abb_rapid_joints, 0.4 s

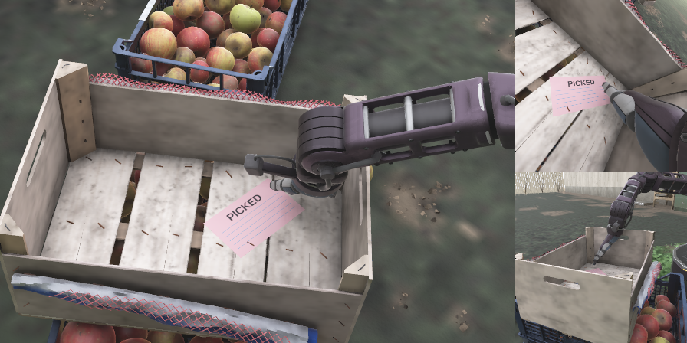R joints 102 19 -126 68 -81 63 -84, 601 -106 319, -22 33 -92, 62 -68 -39, 24, tips 47 87 63, 22 118 84, 4 128 85, -15 122 82, -33 103 72. Torso joints 62. Camera 218 340 1122, 46 -45 -76, -67 -74 3
MoveAbsJ [101.8,19.3,-126.1,68.2,-81.4,62.8,-83.5], vmax, fine, tool0;
g_MoveTo 23.6;
Set_thumb [46.5,87.2,62.8];
Set_index [21.9,118.4,84.2];
Set_middle [3.8,128.5,85.5];
Set_ring [-14.5,121.6,81.7];
Set_little [-33.1,103.0,72.2];
Set_torso [62.5];

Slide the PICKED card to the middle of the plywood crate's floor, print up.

MoveAbsJ [99.5,19.1,-123.7,66.9,-85.4,61.6,-66.1], vmax, fine, tool0;
Set_thumb [46.5,87.3,62.8];
Set_index [22.5,119.9,81.8];
Set_middle [3.7,128.5,85.4];
Set_ring [-14.3,121.3,81.9];
Set_little [-34.2,104.6,69.4];
